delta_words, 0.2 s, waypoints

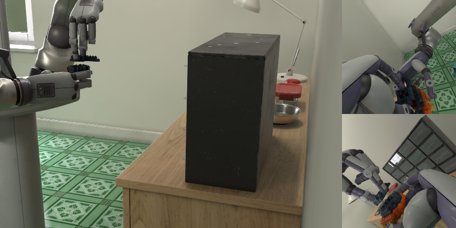R -244 229 1092, 19 5 98, 98 0 -19, 47, tips 16 15 137, 26 88 138, 5 68 138, -11 28 71. L -226 175 1100, -2 100 -8, -2 8 100, 9, tips 17 -26 137, 24 -71 138, 5 -32 79, -11 -28 71. Camera 435, 0 29 96, 100 -1 0

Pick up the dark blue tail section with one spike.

R away 1 tipaway 0 close 14t503532493i499483497m500481491r500500500 L left 2 down 6 near 1 ccw 1 close 9t501488498i499511497m500500500r500500501
